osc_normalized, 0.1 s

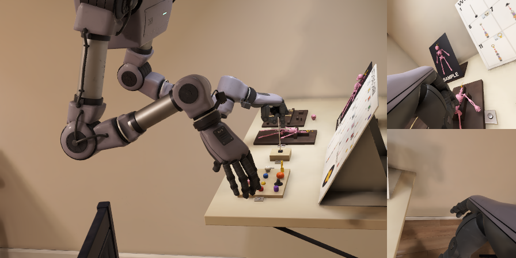R 326 -305 162, -8 23 -97, 84 -50 -19, 96, tips 15 -12 123, 26 105 124, 5 106 125, -16 106 122, -40 102 103. L 341 366 59, 30 17 -94, -82 -46 -34, 0, tips 21 -44 80, 20 -47 125, 5 -43 75, -11 -40 66, -27 -38 59. Base. Camera 628 -1578 724, -28 91 -32, 96 26 -11

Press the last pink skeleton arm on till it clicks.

[0.000, 0.000, 0.000, 0.000, 0.000, 0.000, -1.00, 0.000, 0.000, 0.000, 0.000, 0.000, 0.000, 0.000, 0.000, 0.000, 0.000, 0.000, 0.000, 0.000, 0.000, 0.000, 0.031, -0.055, -0.004, 0.000, 0.000, 0.000, 1.00, 0.000, 0.000, 0.000, 0.000, 0.000, 0.000, 0.000, 0.000, 0.000, 0.000, 0.000, 0.000, 0.000, 0.000, 0.000, 0.000, 0.000, 0.000]
